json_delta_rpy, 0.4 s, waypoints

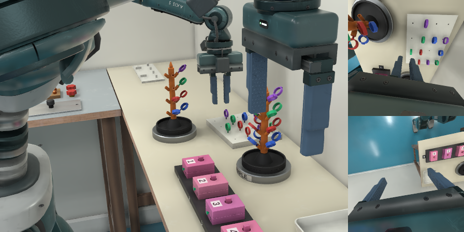R 315 -362 324, 0 0 -100, 0 100 0, 110. L 493 277 112, -3 -12 -99, 99 -16 -1, 20. Base. Camera 88 -767 515, 24 90 -37, 96 -27 -5

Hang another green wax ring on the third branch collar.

{"right": {"position": {"x": 0.0, "y": 0.1, "z": 0.0}}, "left": {"position": {"x": 16.5, "y": -6.1, "z": -48.3}, "rotation": {"roll": -8.1, "pitch": 0.3, "yaw": 11.8}}, "base": {"forward": 0.0, "left": 0.1, "turn_left": 0.0}}
